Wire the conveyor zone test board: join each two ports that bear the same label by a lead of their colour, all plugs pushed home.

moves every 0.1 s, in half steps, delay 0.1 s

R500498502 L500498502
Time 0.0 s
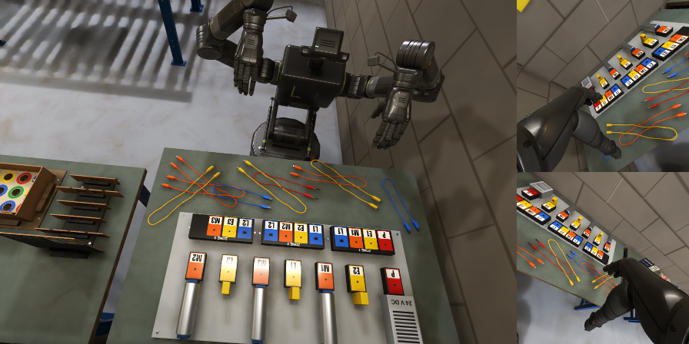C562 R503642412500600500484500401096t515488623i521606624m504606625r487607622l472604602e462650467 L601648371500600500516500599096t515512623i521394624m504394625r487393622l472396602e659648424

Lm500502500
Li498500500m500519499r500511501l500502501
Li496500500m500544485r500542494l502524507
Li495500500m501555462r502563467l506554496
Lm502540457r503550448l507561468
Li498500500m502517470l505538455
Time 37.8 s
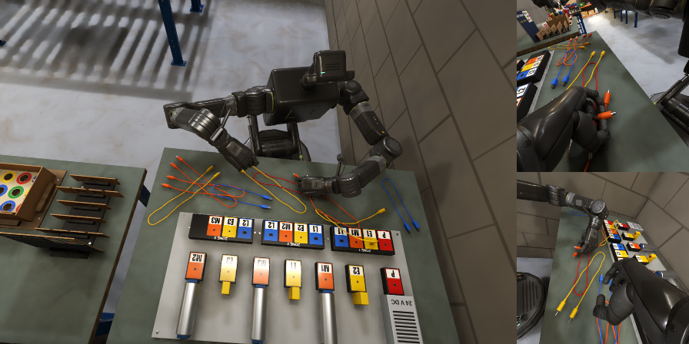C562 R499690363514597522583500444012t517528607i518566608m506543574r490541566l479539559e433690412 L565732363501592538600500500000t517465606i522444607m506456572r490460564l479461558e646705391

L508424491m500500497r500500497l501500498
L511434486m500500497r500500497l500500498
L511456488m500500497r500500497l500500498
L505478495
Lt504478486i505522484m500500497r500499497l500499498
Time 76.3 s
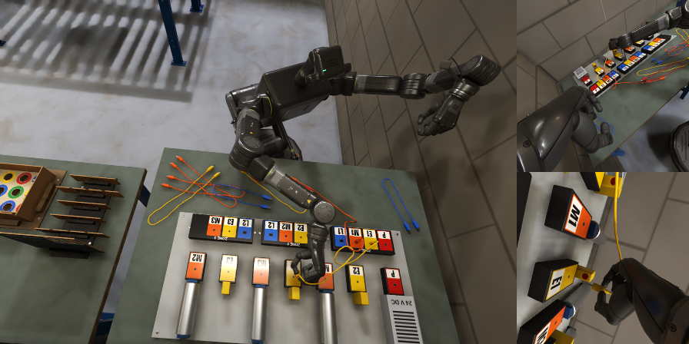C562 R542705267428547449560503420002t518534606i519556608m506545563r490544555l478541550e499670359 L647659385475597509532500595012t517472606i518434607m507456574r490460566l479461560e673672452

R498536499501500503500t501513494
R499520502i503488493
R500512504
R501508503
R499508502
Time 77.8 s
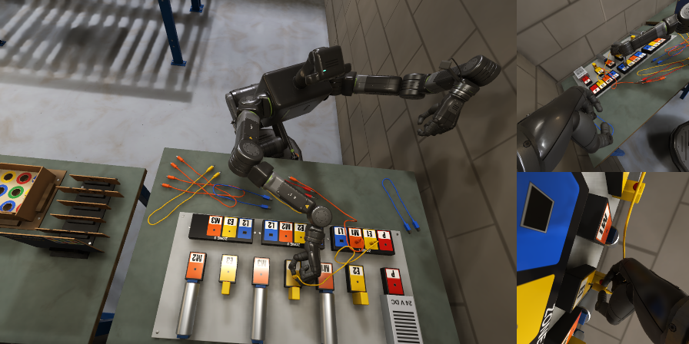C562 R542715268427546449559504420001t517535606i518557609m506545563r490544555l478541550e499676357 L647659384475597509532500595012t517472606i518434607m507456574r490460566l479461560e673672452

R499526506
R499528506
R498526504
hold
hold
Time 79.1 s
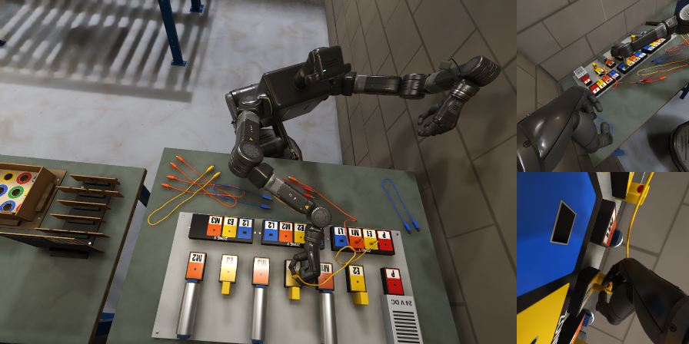C562 R542717268427546449559504420001t517535606i518557609m506545562r490544555l478542550e499677357 L647660384475597509532499595012t517472606i518434607m507456574r490460566l479461560e673672452

R498490504t501510495i502488493
Rt501509496i502489494
Rt501508496i502490495
Rm500500501
Rt500508496i502491495
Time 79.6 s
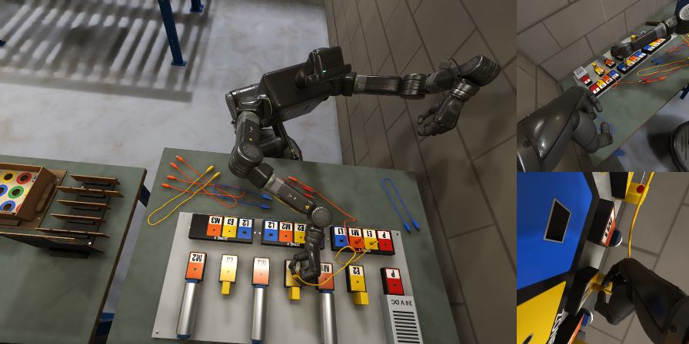C562 R542717268427546449559505420002t518534607i518557609m506545562r490544555l477542550e499677357 L647659384475597509532500595012t517472606i518434607m507456574r490460566l479461560e673672452

hold
Rt500507496
Rt500506497i501493496r500499501l501499501
R499496502t500501498i500499497m500499505r500500503l501498503
R499498502t499496499i499507498m500498510r500498505l501497506
Rt499494501i499509499m500500508r500498506
R509494509502500501500t499493502i499508500m500500503r500499505
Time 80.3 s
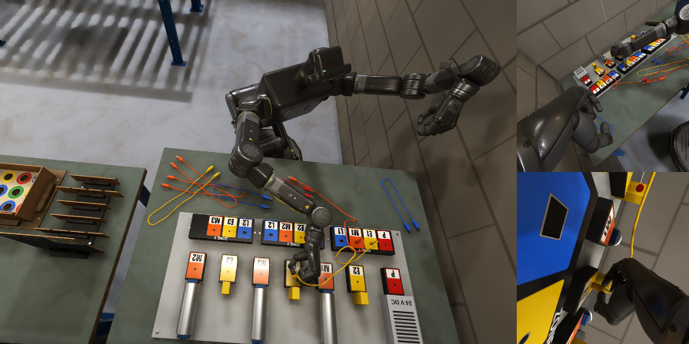C562 R542716268427545449559504420005t518532606i518561608m506543570r490542559l478539555e499677357 L647659385476597509532500595012t517472606i518434607m507456574r490460566l479461560e673672452

R520486517t499497500i499504500m500500502r500499504l501500502e524490501
R533462528i500501500m500499503r500500505e525474508
R538434540502500496500t500501499r500500505l500500502
R526420547508502488500r500500503l500500502
R502418548515506479500r500499500
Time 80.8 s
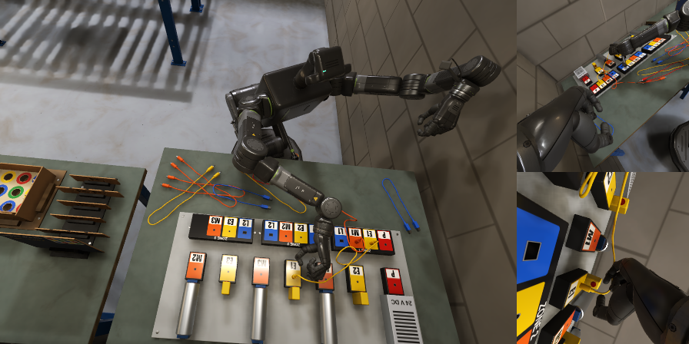C562 R549707275428547449559505420013t517528607i518567608m506543574r490541567l478539558e502672359 L647660384475597509532499595012t517472606i518434607m507456574r490460566l479461560e673672452

R480430553520508470500r500500499
R466448561522508466500r500500499
R460466574522506466500e430482518
R457478579522506466500e423492519
R458486582522508466500e423502519
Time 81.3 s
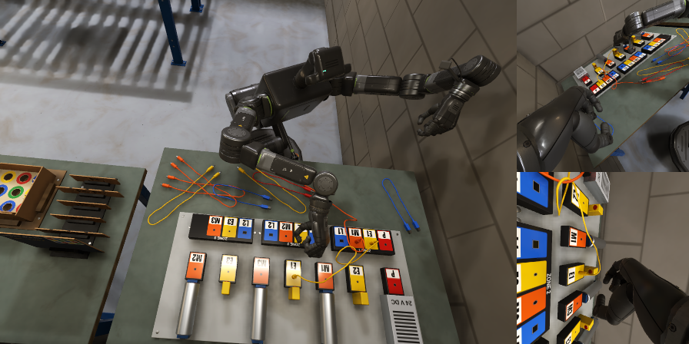C562 R543694291441572463556503417012t517528607i518567608m506543575r490540566l478539559e490664363 L647660384475597509532500595012t517472606i518434607m507456574r490460566l479461560e673672452

R458490582522508466500e425508520
R458494582521506468500e425510525
R458492582521506468500
R457492584522508466500
R458492582520508465500
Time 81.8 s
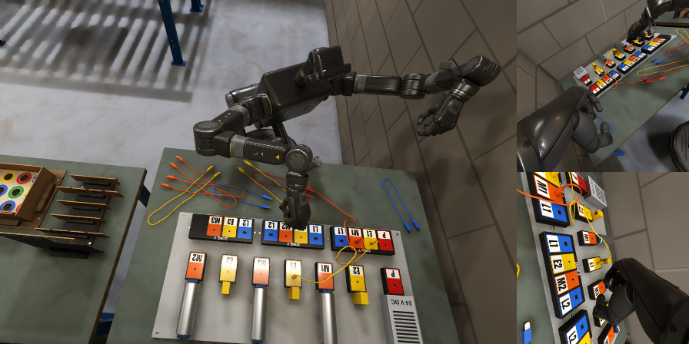C562 R534692312464591481552502415012t517528607i518567608m506543575r490540566l478539559e469666370 L647660384475597509532499595012t517472606i518434607m507456574r490460566l479461560e673672452

R458492582520506465500e432546524
R458492582520506465500
R457494584521506463500
R460494583521506463500
R460494583520506465500
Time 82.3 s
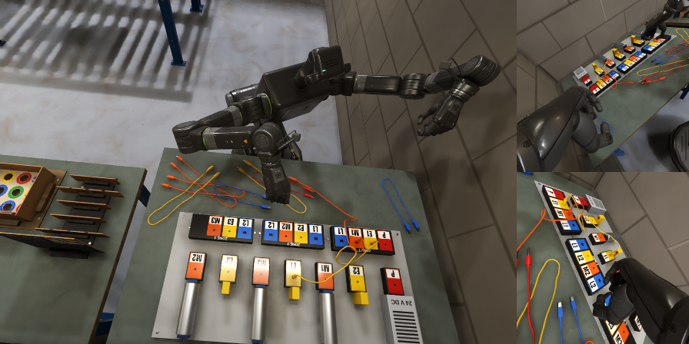C562 R525691334495600498549501413012t517528607i518567608m506543575r490540566l478539559e450677377 L647659384475597509532499595012t517472606i518434607m507456574r490460566l479461560e673672452

R460492583519506467500
R465492574516506468500
R473494558513504475500
R483496538508502484500
R494498517505502494500
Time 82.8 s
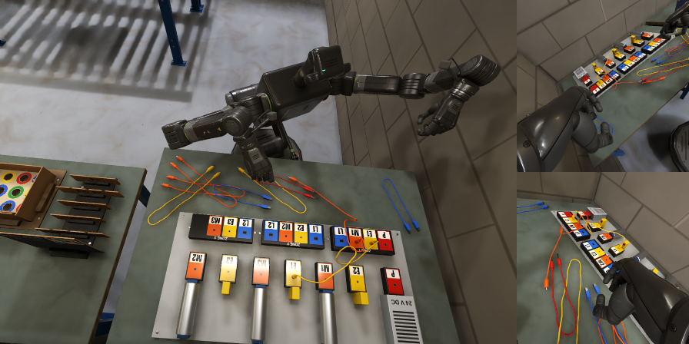C562 R517690352521597510545500411012t517528607i518567608m506543575r490540566l478539559e437690389 L647659384476597509532499595012t517472606i518434607m507456574r490460566l479461560e673672452

hold
hold
R499498502
B500499499
B501491490
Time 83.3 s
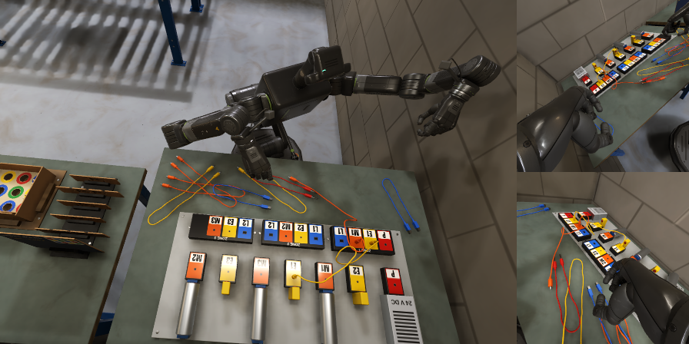C562 R516690353522597512544501410012t517528607i518567608m506543575r490540566l478539559e436691390 L647660384475597509532499595012t517472606i518434607m507456574r490460566l479461560e673672452

B503477475
B504462459
B505451447
B505445441
B505448445
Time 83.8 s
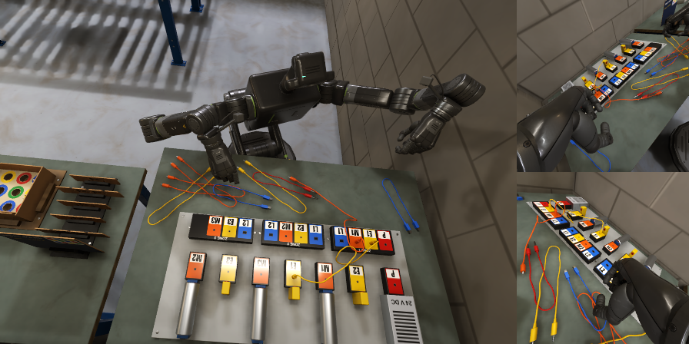C562 R484690348524597509532501405012t517528607i518567608m506543575r490540566l479539559e413692395 L617660362477597512544499590012t517472606i518434607m507456574r490460566l479461560e656672430

B504457453
B503470466
B501486484
hold
hold
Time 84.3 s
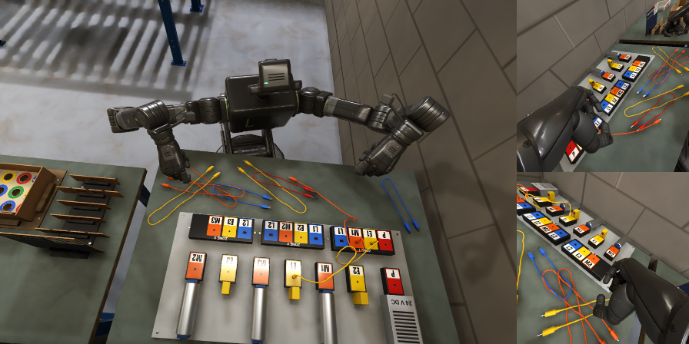C562 R452690349525597506520501402012t517528607i518567608m506543575r490540566l479539559e385691404 L586659345479597515555499583012t517472606i518434607m507456574r490460566l479461560e630672404

hold
hold
hold
hold
hold
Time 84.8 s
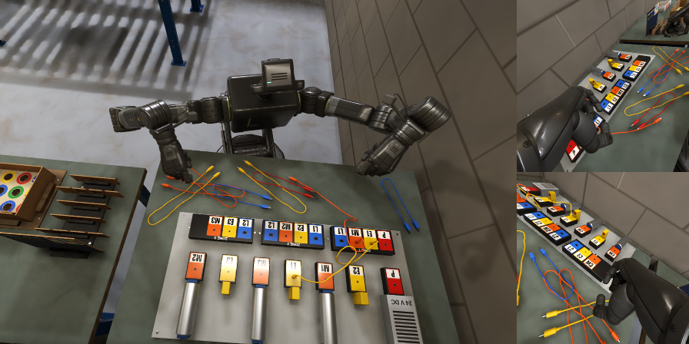C562 R453690349525597506520501402012t517528607i518567608m506543575r490540566l479539559e385691405 L587659345479597515555499583012t517472606i518434607m507456574r490460566l479461560e630672404

hold
L525512497500488502500t499505500i499495500
L547524492502474502500t499510501i499490500
L560530488501464504500t498513504i498486505
L555528491501462504500t497515512i498484514
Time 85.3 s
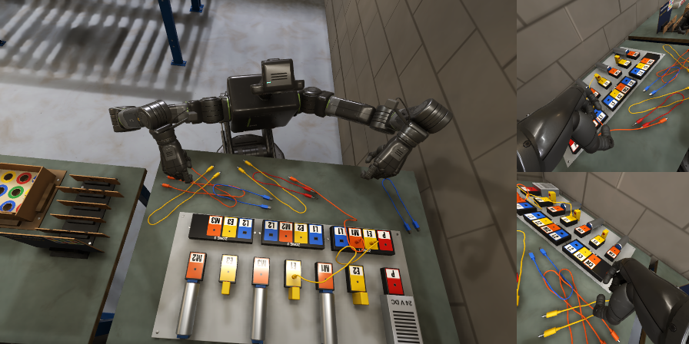C562 R453690349525597506520501402012t517528607i518567608m506543575r490540566l479539559e385691405 L593663344476596513545499589022t517479607i517427608m506456574r490460566l479461560e632674406

L551526491501460504500t499515515i499485516
L547526492501460504500t501511512
L547526490501460504500i500496504
L549526490501460504500
L549524490499460504500t499501501
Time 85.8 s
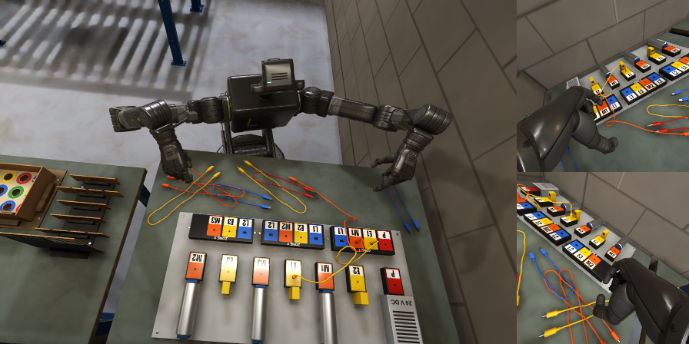C562 R454690349525597506520501402012t517528607i518567608m506543575r490540566l479539559e385691405 L606670340469595504511499599049t516497624i515408625m506456574r490460566l479461560e640680413

L547524492500462502500e520512533
L547526492499462504500
L547524492499460504500
L547526492499460504500
L547526490499460504500
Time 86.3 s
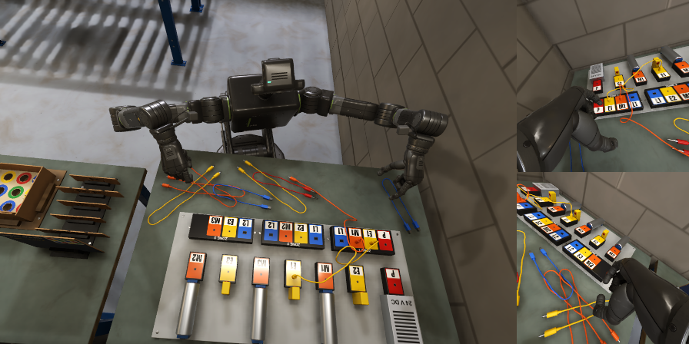C562 R454690349525597506520501402012t517528607i518567608m506543575r490540566l479539559e385691405 L618677337466594492476500597050t515498624i515408625m506456574r490460566l479461560e645684421

L549526492497460503500
L547524492497462503500
L547524492497460503500
L547526490497460503500
L547526490498460502500
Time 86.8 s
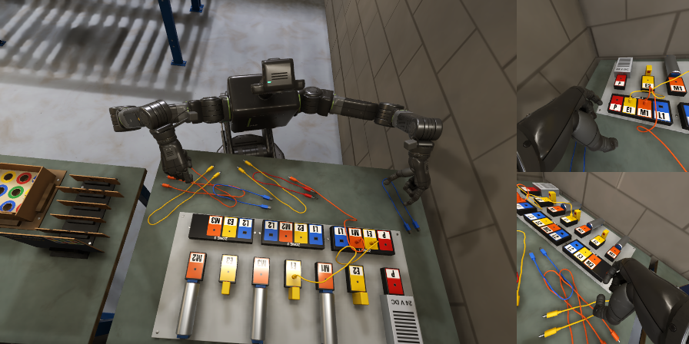C562 R454690349525597506520501402012t517528607i518567608m506543575r490540566l479539559e385691405 L631684334468592478444500583050t515498624i515408625m506456574r490460566l479461560e647687425

L547526490498460502500
L547524492497460503500
L545526491495462503500
L545526491496462501500e502502502
L545526489496460501500
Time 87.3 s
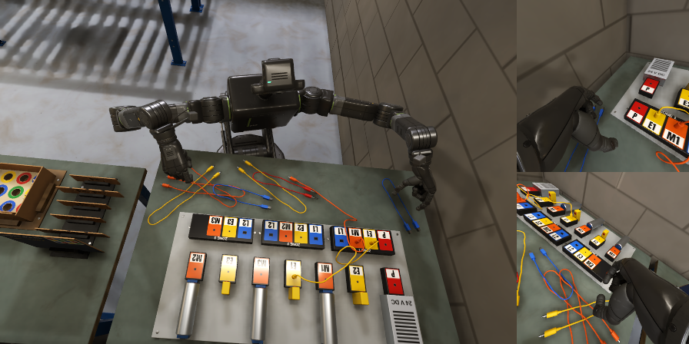C562 R454690349525597506520501402012t517528607i518567608m506543575r490540566l479539559e385691405 L643691330475591466419500558050t515498624i515408625m506456574r490460566l479461560e648690427

L547524490496460501500
L545524491496460501500
L547526492498460502500
L545526489496460501500
L543526489496460499500
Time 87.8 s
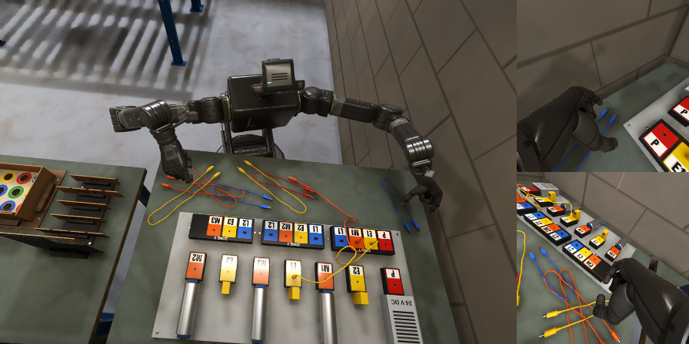C562 R454690349525597506520501402012t517528607i518567608m506543575r490540566l479539559e385692405 L656698327488589456403500526050t515498624i515408625m506456574r490460566l479461560e648691425

L543528491496460499500
L543532491496460499500
L541536490496460499500
L535540491494462499500e489506475
L528542494494462499500
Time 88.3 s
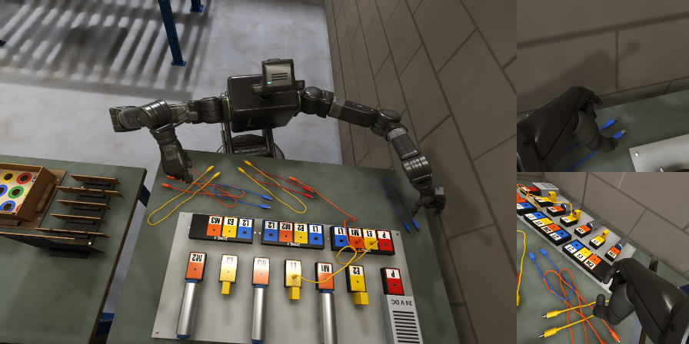C562 R454690349525597506520501402012t517528607i518567608m506543575r490540566l479539559e385692405 L667707323505587452400500490050t515498624i515408625m506456574r490460566l479461560e646693419

L521544498496470499500
L513544499498482500500
L506534499500492500500
L500520500
L500508502
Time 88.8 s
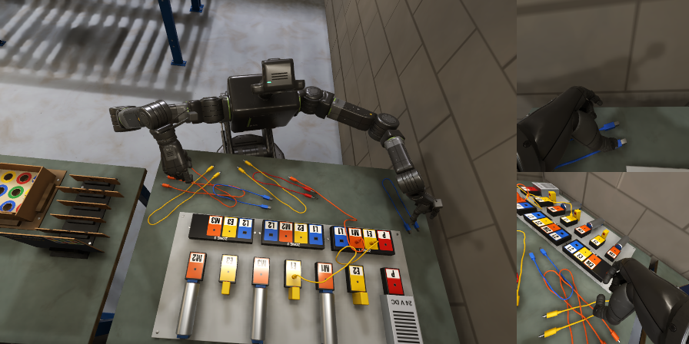C562 R454690349525597506520501402012t517528607i518567608m506543575r490540566l479539559e385691405 L672718322514586452404500472050t515498624i515408625m506456574r490460566l479461560e644697415

hold
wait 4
L498498500
hold
L498498502
hold
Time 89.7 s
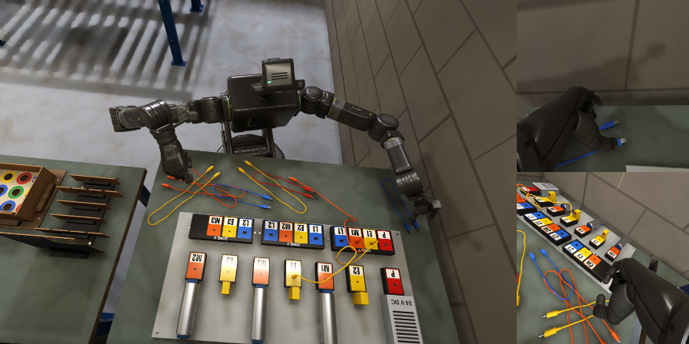C562 R454690349525597506520501402012t517528607i518567608m506543575r490540566l479539559e385691405 L672719322514586452404500472050t515498624i515408625m506456574r490460566l479461560e644697415

R500498502
hold
L506500501501500494500
L516504503503502484500
L523512505505504478500
L525520507505504475500
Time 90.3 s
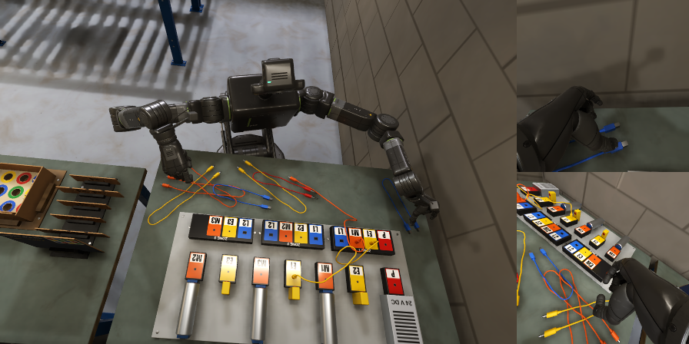C562 R454690349525597506520501402012t517528607i518567608m506543575r490540566l479539559e385691405 L674720322520586453404507473050t515498624i515408625m506456574r490460566l479461560e644698415

L517524506505504478500
L509522504
L505514503
L509506504
L517500508
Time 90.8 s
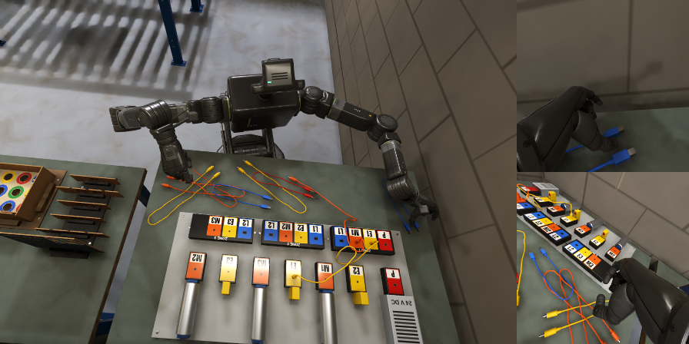C562 R454690349525597506520501402012t517528607i518567608m506543575r490540566l479539559e385691405 L678725323529584455405519475050t515498624i515408625m506456574r490460566l479461560e645700417

L523496509
L523496509e503494505
L519498508
L513498507
L505496503
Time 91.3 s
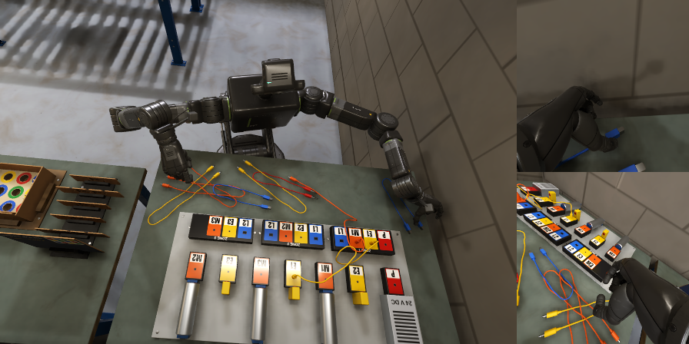C562 R454690349525597506520501402012t517528607i518567608m506543575r490540566l479539559e385692405 L683725325529584455405519475050t515498624i515408625m506456574r490460566l479461560e646700419

hold
hold
hold
L496488501499500506500t500497497i500506494
L492480500497500512500t500491491i500511486
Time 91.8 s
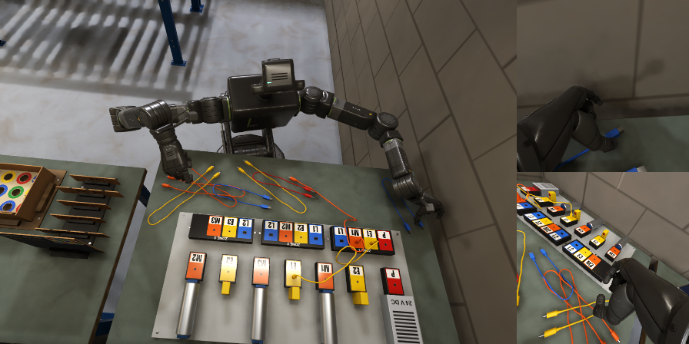C562 R454690349525597506520501402012t517528607i518567608m506543575r490540566l479539559e385691405 L683725325528585455405519475050t515498624i515409625m506456574r490460566l479461560e646700419

L485482501495500515500t501488483i501512483
L479492502497500516500t501490485i502510488
L477502503497498514500t501490491i502510496
L477506503497500514500t500490497i501510499
L481506502497500512500t501490499i501505500
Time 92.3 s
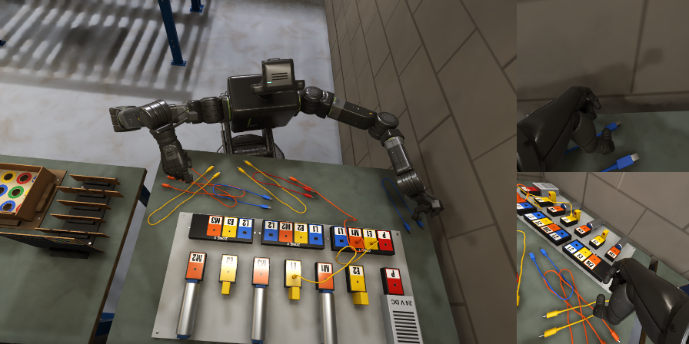C562 R454690349525597506520501402012t517528607i518567608m506543575r490540566l479539559e385691405 L678723325518586452404506474024t517481607i517428608m506456574r490460566l479461560e646699419

L487502503498500510500t500495500i500501500
L491500502t500502499i500502499m500500499r500500499l500500499
Lt500505500i500502500m499500500r500499500l501500500
L500498502t500499500i500502500r500500501
Lr500500501
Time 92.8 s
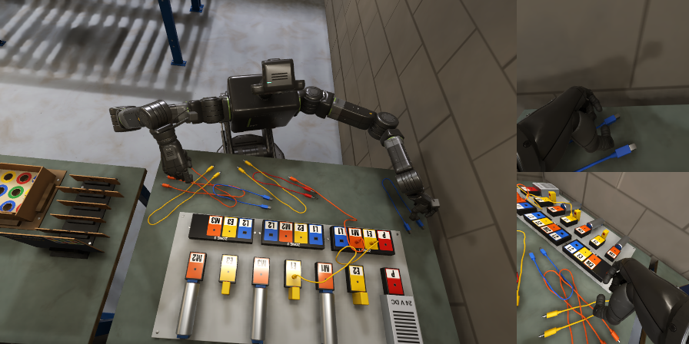C562 R454690349525597506520501402012t517528607i518567608m506543575r490540566l479539559e385691405 L676724325513586451403500475018t517477606i517433607m506456574r490460566l479461559e646700420

Lt500496500i500501500
Lt500499499i500503499m501500500r500500499
Lt501496498i501506498m501500497r500500497l500500498
Lt501500500i500501500m501500500r500500499l499500500
Lt500496499i500503499m500500499r500500499l500500499
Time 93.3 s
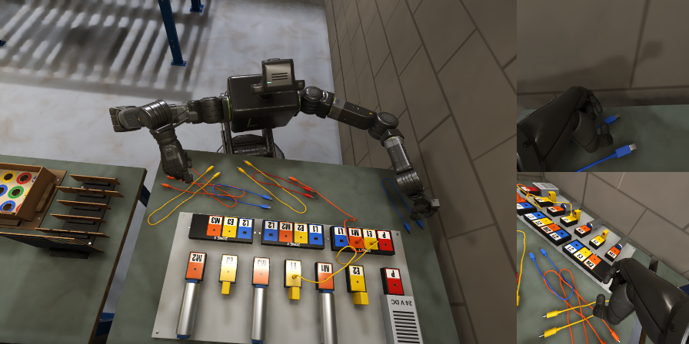C562 R454690349525597506520501402012t517528607i518567608m506543575r490540566l479539559e385691405 L676724325513586451403500475010t517472605i518437606m507457573r490460565l479461558e646700420

Lt500500501i500497501m500500502r500500501l500500501
Lr500500501
L500502498498496500500
L499512494498488500500
L500524490500482500500
L500532492500480500500
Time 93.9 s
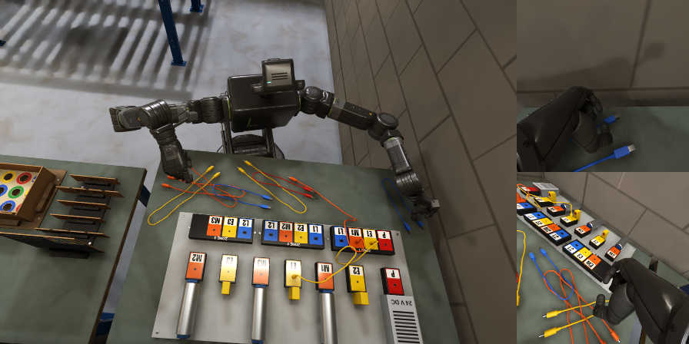C562 R454690349525597506520501402012t517528607i518567608m506543575r490540566l479539559e385691405 L676725324515586451404500471011t517472606i518434607m507457574r490460566l479461559e645700418

L499528494500484500500
L500518500500490500500
L500508502
hold
hold
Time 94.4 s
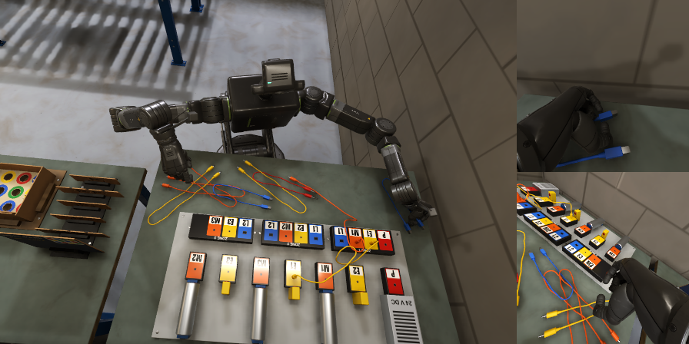C562 R454690349525597506520501402012t517528607i518567608m506543575r490540566l479539559e385691405 L676731323520586453408500460011t517472606i518434607m507457574r490460566l479461559e643702414

hold
Lt500495500i500504500
hold
Li500505500
Li500505500
Lt500499500
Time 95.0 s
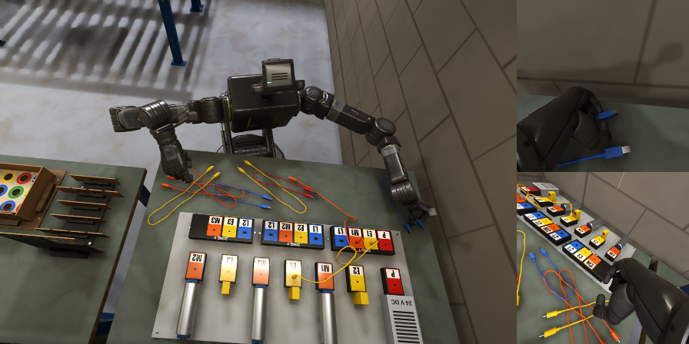C562 R454690349525597506520501402012t517528607i518567608m506543575r490540566l479539559e385692405 L676732323520586453408500460004t517467606i518439608m507457574r490460566l479461559e643702414

Lt500499500i501505500
Lt500497500i500500501
Lt501493496i502507496m500500499r500500499l500500499
Lt502484490i503515489m500500497r500500497l501500497
Lt503479485i505522483
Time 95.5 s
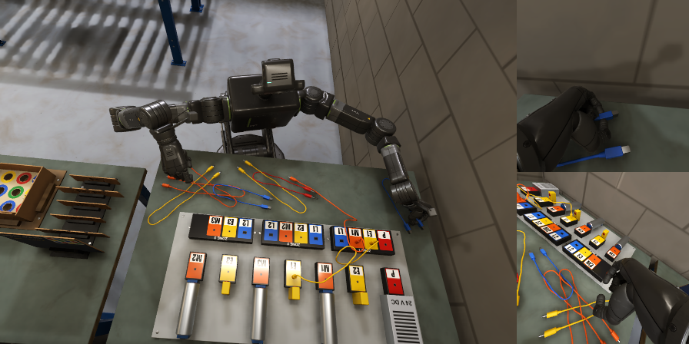C562 R454690349525597506520501402012t517528607i518567608m506543575r490540566l479539559e385692405 L676731323520586453408500460001t518465606i519442608m507457574r490460565l478461559e643702414

L497480503t503479486i504521484m500500497r500500497l501499497e498486498
L493446505t503477485i504523483m500500497r500500497l501500498
L486426507m500500497l500500498
L481432510i505523483m500500497r500500497l500500498
L484456509
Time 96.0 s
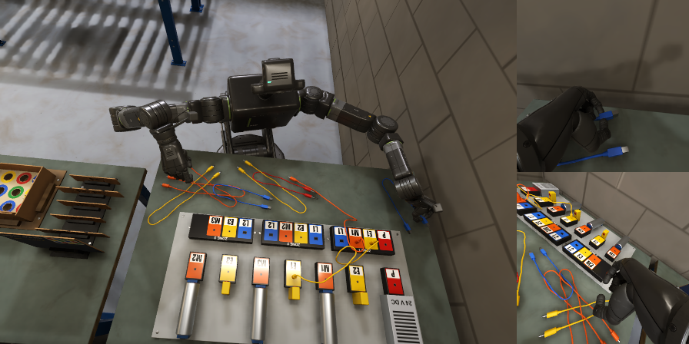C562 R454690349525597506520501402012t517528607i518567608m506543575r490540566l479539559e385691405 L674721323520586453408500460000t518464606i519442608m507456569r490460561l479461555e643698413

L491480504m500500497r500499497l500499498
L498494502
Lm500500497l500499498
Lr499499499
L499496506
L490488527m500499499r500499499l500499499
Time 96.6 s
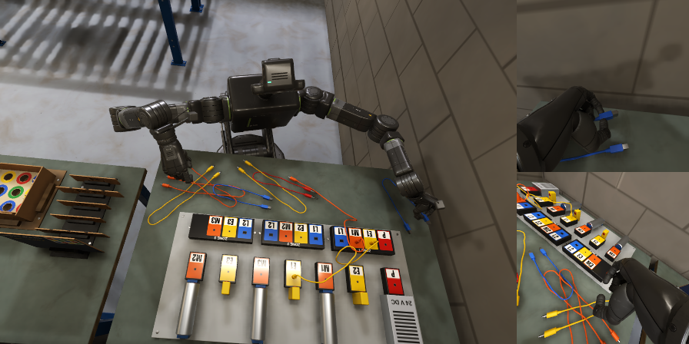C562 R454690349525597506520501402012t517528607i518567608m506543575r490540566l479539559e385691405 L673718324520586453408500460000t518464606i519442608m507456564r490459557l478459552e643696413

L479478551
L469468575e527492557
L460462592m500499499r499499499e528488569
L452460598
L445462595
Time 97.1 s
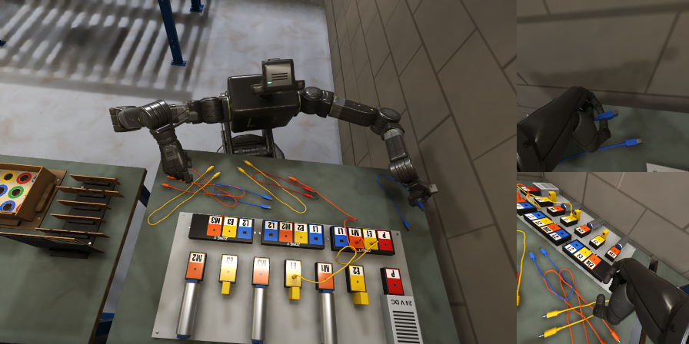C562 R454690349525597506520501402012t517528607i518567608m506543575r490540566l479539559e385692405 L667712338521586453408500460001t518464606i519442608m507455563r490458556l478458551e648695424

L438470577e512476548
L433474563e506444540
Re500500500 L425480553e494424536
L412484547e487414524
L400492538e477414503
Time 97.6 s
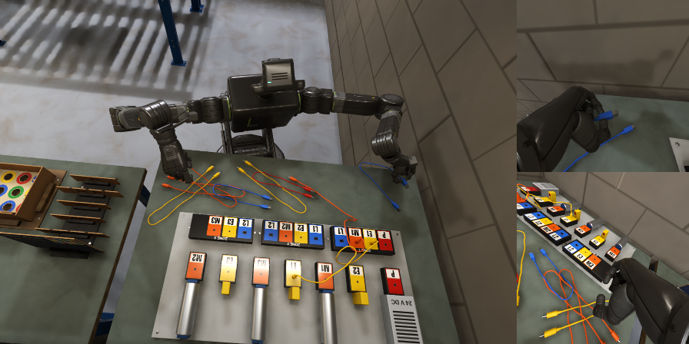C562 R454690349525597506520501402012t517528607i518567608m506543575r490540566l479539559e385691405 L651705356521586453408500461001t518464606i518442608m507455563r490457556l478458551e650686437

L392494526e468414485
L394500518503504503500e463426472
L410500511511514504500e471450471
L423500508519524508500e479470475
L434500504523530509500e484478480
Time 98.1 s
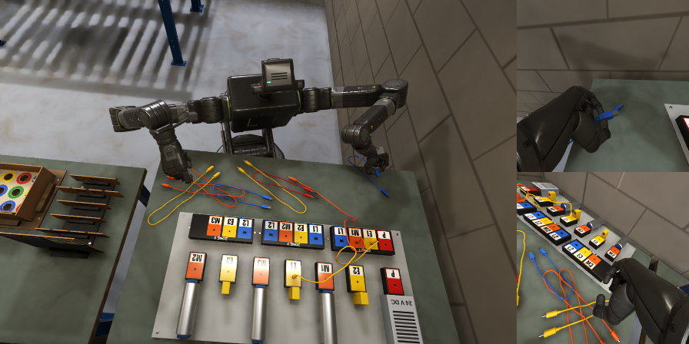C562 R453690348525597506520501402012t517528607i518567608m506543575r490540566l479539559e385691405 L625705363518587454407501464001t518464606i518442608m507455563r490457556l478458551e643667434

L448500503521528507500
L471498504512516503500
hold
hold
L502498502500500502500
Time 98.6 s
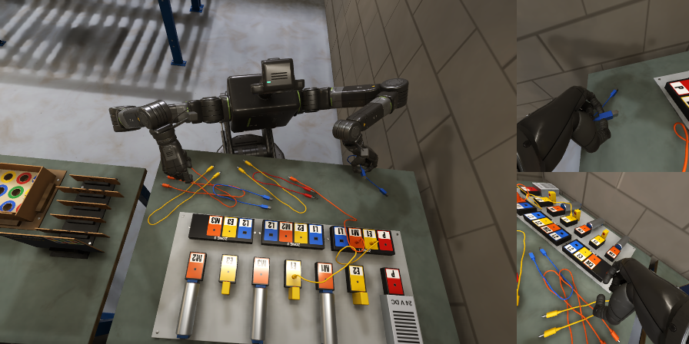C562 R453690349525597506520501402012t517528607i518567608m506543575r490540566l479539559e385691405 L614705364507593464402501481001t518464606i518442608m507455563r490457556l478458551e640664430

hold
hold
hold
L489498502506506501500
L477498501510514502500
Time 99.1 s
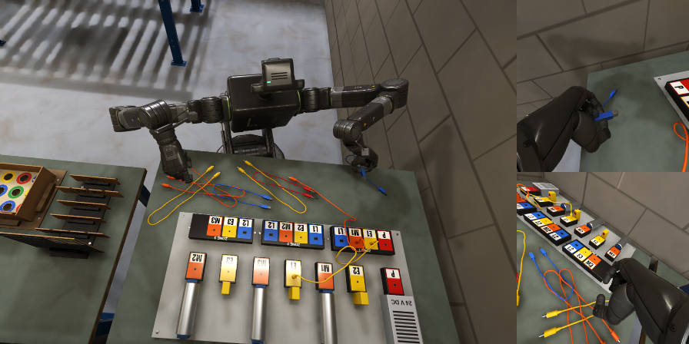C562 R453690349525597506520501402012t517528607i518567608m506543575r490540566l479539559e385691405 L614705364507593464402500481001t518464606i518442608m507455563r490457556l478458551e641664431

L471500502512516501500
L469500503514518501500
L458500505518524502500
L446500505522528501500
L440500505525530499500
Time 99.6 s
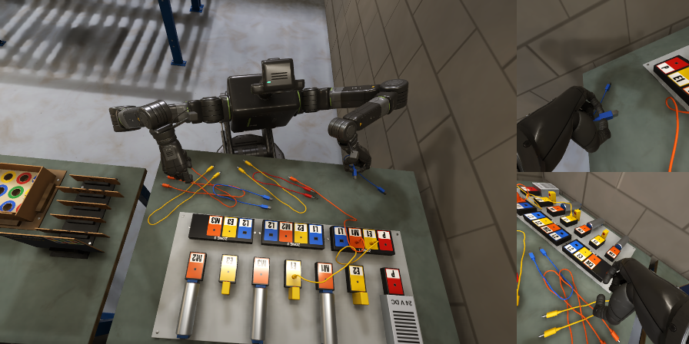C562 R453690349525597506520501402012t517528607i518567608m506543575r490540566l479539559e385691405 L604706365500597477400500499001t518464606i518442608m507455563r490457556l478458551e638662427

L438500505525532499500e468474469
L438498503523532497500
L438498503524532495500t503478485i505523481r500499500
L439498497524532495500
L439496491524532495500
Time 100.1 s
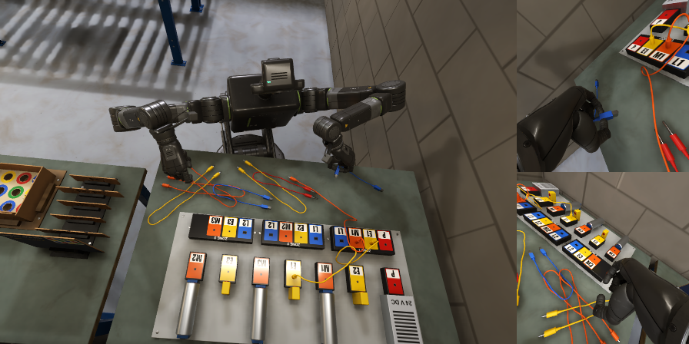C562 R453690349525597506520501402012t517528607i518567608m506543575r490540566l479539559e385691405 L588706366500600499404501527001t518464606i519442608m507455563r490457556l478458551e630656418

L440492483522532492500
L443490478521532490500e441472463
L451486469521532490500e435464472
L459482461519530488500e439474470
L469480452519530488500e446490466
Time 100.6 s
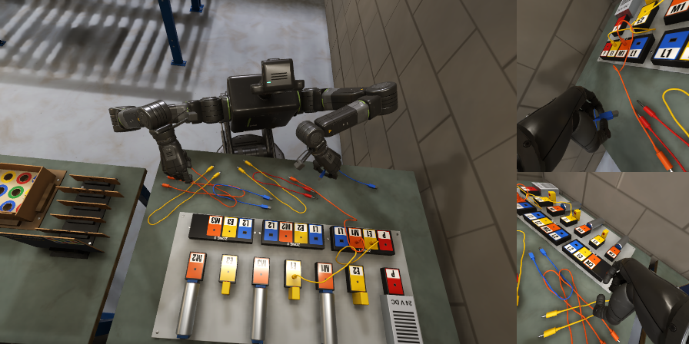C562 R453690349525597506520501402012t517528607i518567608m506543575r490540566l479539559e385691405 L574704360511598517415500553001t518464606i519442608m507455563r490457556l478458551e616649408

L478482448519532486500
L487478446517532485500
L491476445516532483500
L494476443514532483500
L496478444512532482500
